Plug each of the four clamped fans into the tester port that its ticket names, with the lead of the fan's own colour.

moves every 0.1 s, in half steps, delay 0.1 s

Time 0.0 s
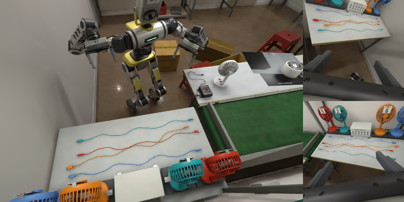C556 R443625392540556428416492447110e376645456 L555651432457562434410474534110e611667509

hold
R500496500 L500496500
R500482500e500482500 L500482500e500482500
R500466500e500466502 L500466500e500466502
R500454500e500454500 L500454500e500454500
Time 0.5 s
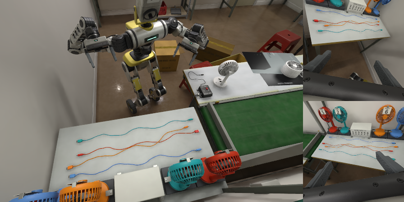C556 R443622392540556428416492447110e376643456 L555648432457562434410474534110e611666508

R500448500e499450494 L500448500e501450494
R500450500e499452494 L500450500e501454494
R500456500e500458498 L500458500e500458498
R500462500e500462500 L500462500e500460502
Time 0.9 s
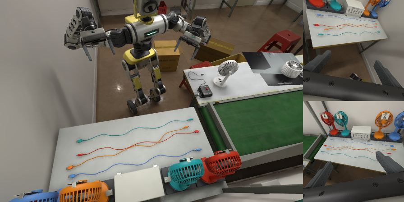C556 R443611392540556428416492447110e376633455 L555638432458562434410474534110e611656508

R500460500e500460500 L500460500e500460502
R500464500e501462506 L500464500e499462504
R500476500e500472512 L500476500e498472508
hold
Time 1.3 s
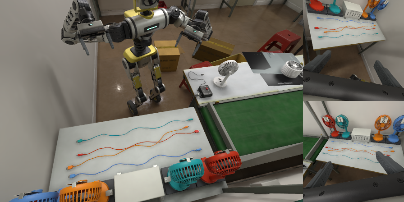C556 R443603392540556428416492447110e376624455 L555630432457562434410474534110e611647508

hold
hold
hold
hold
R518496479497492504460 L508510479491500496460
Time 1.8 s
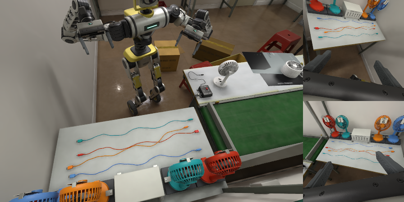C556 R443603392540556428416492447110e376623456 L555629432457562434410474534110e611645509

R537494456492484509460 L515522456481500494460
R554492431486478509460 L519540443474504489460
R563488418480476506460 L520554441469508484460
R570486412477478502466 L514564450467510481460
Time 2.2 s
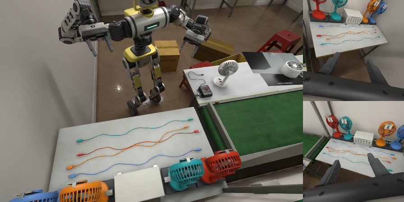C556 R450602383545554429422485439061e376619447 L557634424459555427409483538068e609651511

R573486410474482497500 L510572459469512480489
R572486412473484495500 L510578469470512478500
R572490414471484494500 L510582480469510480500
R575496417469482492500 L514588489467506481500
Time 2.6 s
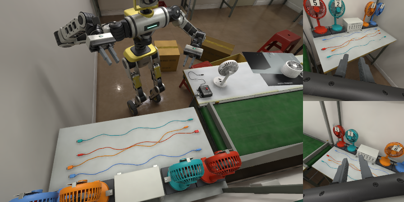C556 R465599364556541428431474432027e380615432 L560650415460543419412506547026e603661518

R579500420467482490500 L519590496465500481500
R579510428467480490500 L527582505466492485500
R577522440467478490500 L536572513467484492500
R575538451470476488500 L543556519468478496500
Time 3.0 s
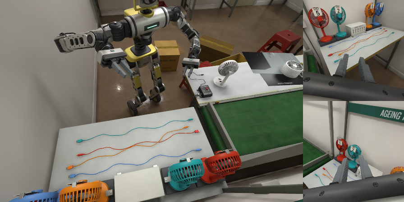C556 R482599347568521430439462430027e387614419 L564668414465527410414529543026e596667533

R570552463474474489500 L545542521471474501500
R556560476482474490500 L541526522477476504500
R542562486487478491500 L535514521480478506500
R534560490492480490500 L531508520484480507500
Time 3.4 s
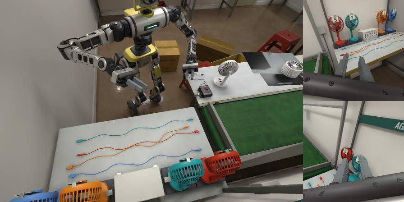C556 R497610338581503442450453428027e393617410 L573679418481508402409536520026e593666543

R525556495496484489500e518528483 L525506517486484508500e488504512
R515548497500488490500e512532490 L520500514489486506500e488506512
R509546498502492490500e512528492 L516498513491488506500e486506511
R509544498500492490500e512524492 L516500513490488508500e486506509
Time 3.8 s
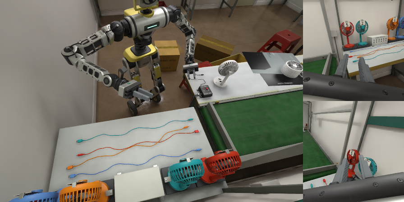C556 R503622337588495452455454423027e397623406 L579680422494497400406533505026e591667547

R507556493503494486500e516534491 L521498516488484510500e484508511
R503574486509498477500 L528498524483478513500e475514515
R498580481512504468500 L533494529480474517500
R492572478514512468500 L535492531480472519500
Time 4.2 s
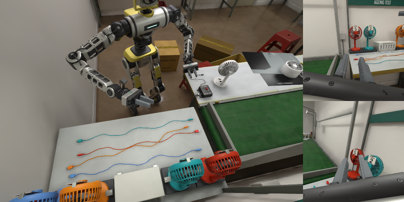C556 R504635335588485455453462420027e400631404 L584679426507487401404525490026e587668550

R488562477516520471500 L534492533482472521500
R488556477515524474500 L534494535482470521500
R490556480517526477500 L534496535484470519500
R491554484518528479500 L534498535486468518500
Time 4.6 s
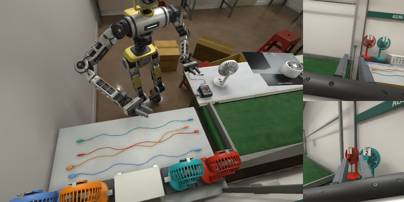C556 R502649331577472442437483424027e405644405 L591678433530476408406508467026e579672554

R490554488518530481500 L534498535488468518500
R492554490517530485500 L534502537490468518500
R495556495519530487500e529548516 L535506539494466519500
R498558502522530490500 L535510539496466520500
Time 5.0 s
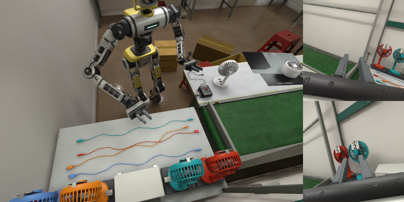C556 R500661328558471424421502439027e411657409 L599678441554474420416491446026e568677556

R500560508524530492500 L533512541496466520500
R502558513524530492500 L531514541499466518500
R503558517525530495500 L529518540502466519500
R506556522527530499500 L527522540506468522500
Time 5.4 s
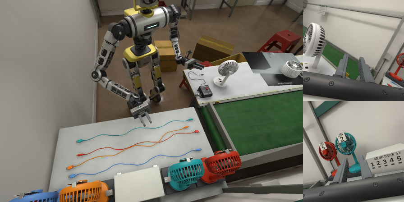C556 R500674329537482409410517460027e418667414 L606680450576482437435479427026e557681556

R509554528526528501500 L525522541508468522500
R510550533528526501500 L523524541510468522500
R509546536530524502500 L519526538510470522500
R511542539530524504500 L517526536512472523500
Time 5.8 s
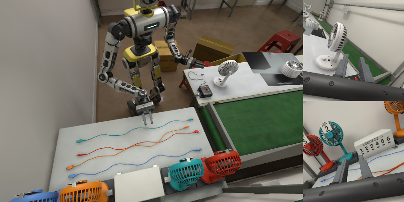C556 R501686335517502401404523484027e427675418 L611685459590499457458475413026e546683553

R510538541529522506500 L516528534513474525500
R512532543531522506500 L512528531515476525500
R510526545531520506500 L509528526517478528500
R506522544533520507500 L510526524517478528500e495514464
